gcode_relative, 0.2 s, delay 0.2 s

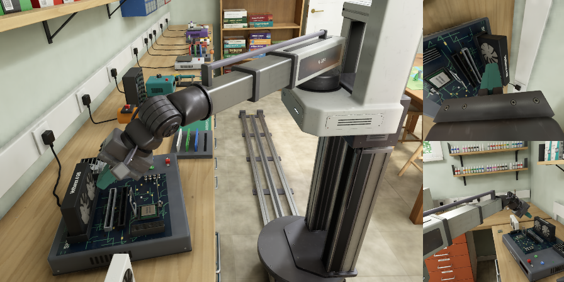R 666 483 191, 71 10 -70, 69 10 72, 0. Camera 449 987 555, -2 -87 -49, -100 4 -3

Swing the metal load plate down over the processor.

G91 G1 X0.0 Y0.0 Z-17.8
